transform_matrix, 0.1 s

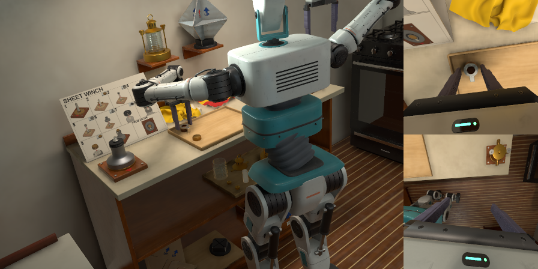R 311 -402 1218, 0 0 -100, 0 -100 0, 128. L 514 231 887, 0 0 -100, 22 -98 0, 60. Base. Camera -1112 752 1648, 84 -31 -44, -40 -90 -13
right matrix: 1.000 -0.001 0.002 0.311 -0.001 -1.000 0.000 -0.402 0.002 0.000 -1.000 1.218; gripper: 0.128
left matrix: 0.976 0.218 0.002 0.514 0.218 -0.976 -0.004 0.231 0.001 0.005 -1.000 0.887; gripper: 0.060
base: 0.000 0.000 0.000

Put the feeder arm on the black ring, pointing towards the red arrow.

left matrix: 0.978 0.210 0.002 0.514 0.210 -0.978 -0.005 0.231 0.001 0.005 -1.000 0.888; gripper: 0.020
